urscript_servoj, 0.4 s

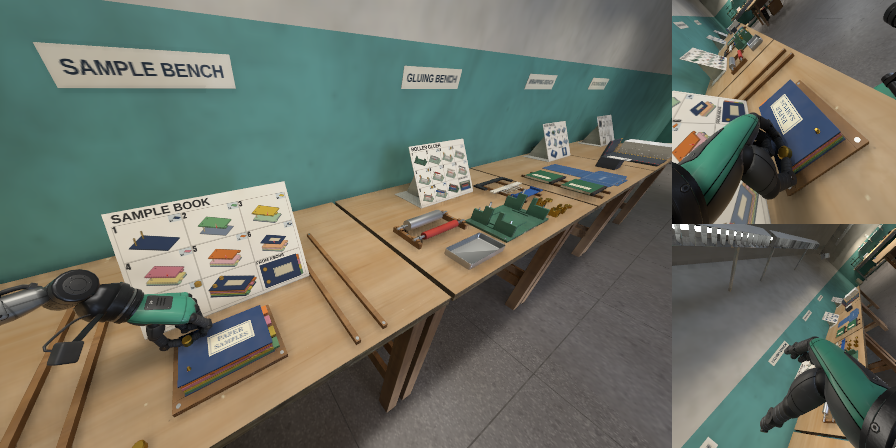R joints 45 78 66 143 81 -104 123, 202 -319 1459, 90 44 8, 41 -89 20, 96, tips 15 -12 123, 21 106 124, 4 106 125, -13 107 122, -28 104 102. L joints 96 76 -110 104 119 -46 -60, 445 270 867, 1 -1 -100, -34 94 -1, 7, tips 18 -31 106, 18 -61 108, 6 -45 70, -10 -42 62, -21 -40 56. Torso joints 260. Base. Camera 140 -9 1336, 84 -9 -53, -10 -100 1
servoj([0.7911, 1.3634, 1.1445, 2.5035, 1.4198, -1.8123, 2.1445]) # right
rq_move(0) # right
set_thumb([0.015, -0.012, 0.123]) # right
set_index([0.021, 0.106, 0.124]) # right
set_middle([0.004, 0.106, 0.125]) # right
set_ring([-0.013, 0.107, 0.122]) # right
set_little([-0.028, 0.104, 0.102]) # right
servoj([1.6841, 1.3335, -1.9196, 1.8224, 2.0756, -0.8013, -1.0418]) # left
rq_move(238) # left
set_thumb([0.018, -0.031, 0.106]) # left
set_index([0.018, -0.061, 0.108]) # left
set_middle([0.006, -0.045, 0.070]) # left
set_ring([-0.010, -0.042, 0.062]) # left
set_little([-0.021, -0.040, 0.056]) # left
set_torso([0.260])
set_base([0.000, 0.000, 0.0000])

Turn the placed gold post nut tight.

servoj([1.6840, 1.3328, -1.9194, 1.8214, 2.0760, -0.8015, -1.0419]) # left
rq_move(255) # left
set_thumb([0.015, -0.041, 0.103]) # left
set_index([0.021, -0.053, 0.104]) # left
set_middle([0.006, -0.045, 0.069]) # left
set_base([0.000, 0.000, 0.0004])
